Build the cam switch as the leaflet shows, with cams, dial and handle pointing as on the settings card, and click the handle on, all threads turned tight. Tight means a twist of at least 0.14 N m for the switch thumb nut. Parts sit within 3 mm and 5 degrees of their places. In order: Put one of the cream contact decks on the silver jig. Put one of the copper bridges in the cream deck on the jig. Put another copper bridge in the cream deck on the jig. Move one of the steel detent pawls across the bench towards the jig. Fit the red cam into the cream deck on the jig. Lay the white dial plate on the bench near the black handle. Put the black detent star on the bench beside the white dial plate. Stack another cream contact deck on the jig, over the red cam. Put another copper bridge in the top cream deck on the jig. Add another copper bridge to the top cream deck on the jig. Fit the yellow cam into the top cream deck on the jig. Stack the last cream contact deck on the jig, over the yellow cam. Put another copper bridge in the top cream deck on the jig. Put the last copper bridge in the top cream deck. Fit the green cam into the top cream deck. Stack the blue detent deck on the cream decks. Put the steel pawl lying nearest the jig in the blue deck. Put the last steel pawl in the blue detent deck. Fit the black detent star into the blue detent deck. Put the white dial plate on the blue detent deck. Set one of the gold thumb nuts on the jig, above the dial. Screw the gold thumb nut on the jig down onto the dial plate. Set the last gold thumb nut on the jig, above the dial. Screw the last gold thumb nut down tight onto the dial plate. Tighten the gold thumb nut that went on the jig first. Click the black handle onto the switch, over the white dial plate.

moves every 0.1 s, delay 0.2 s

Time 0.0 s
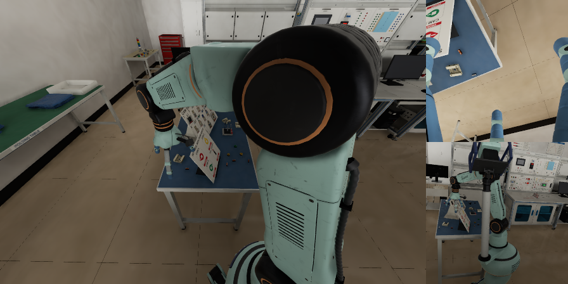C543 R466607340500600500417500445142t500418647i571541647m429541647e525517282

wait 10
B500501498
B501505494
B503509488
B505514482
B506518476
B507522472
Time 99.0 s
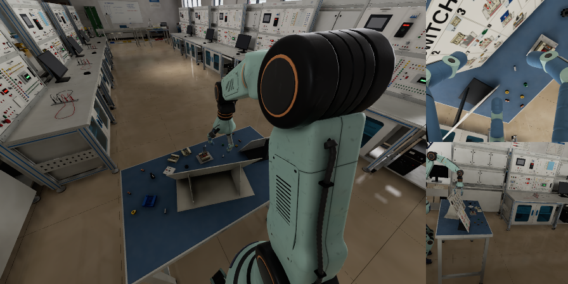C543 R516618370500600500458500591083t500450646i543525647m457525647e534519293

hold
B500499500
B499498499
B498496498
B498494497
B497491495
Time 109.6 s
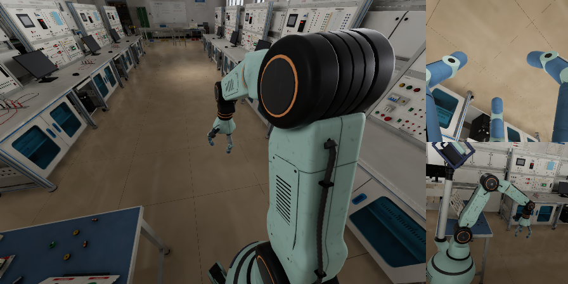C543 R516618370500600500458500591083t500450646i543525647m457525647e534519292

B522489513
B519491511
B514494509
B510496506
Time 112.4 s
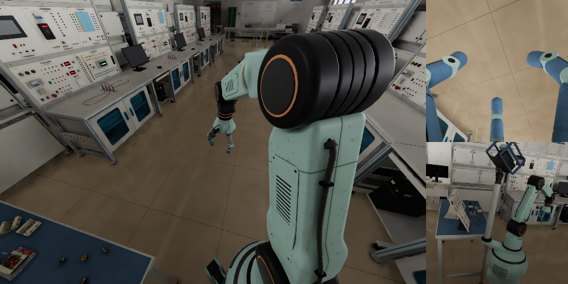C543 R516618370500600500458500591083t500450646i543525647m457525647e532519296

B569469547
B568470547
B568470546
B567471545
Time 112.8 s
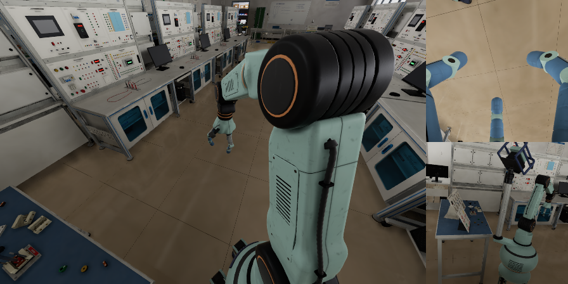C543 R516618370500600500458500591083t500450646i543525647m457525647e533519292

B566471545
B566471546
B564471545
B562472543
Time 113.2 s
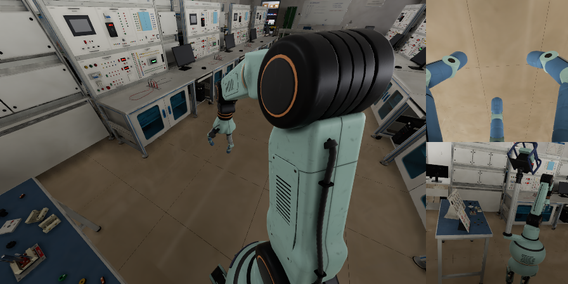C543 R516618370500600500458500591083t500450646i543525647m457525647e533519297

B561473542
B558474539
B557474538
B554476537
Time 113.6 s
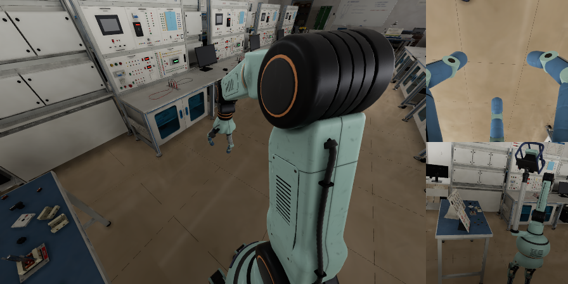C543 R516618370500600500458500591083t500450646i543525647m457525647e534519292

B550478535
B547478533
B543480530
B540481527
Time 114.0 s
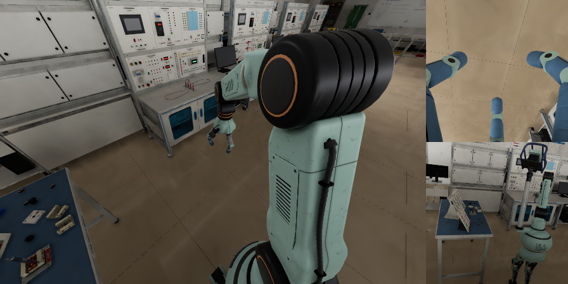C543 R516618370500600500458500591083t500450646i543525647m457525647e533519295

B536483524
B532485522
B528487520
B524488517
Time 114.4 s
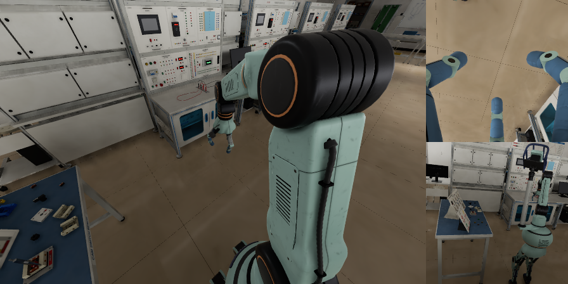C543 R516618370500600500458500591083t500450646i543525647m457525647e533519294

B520490514
B516493511
B511495508
B506497504
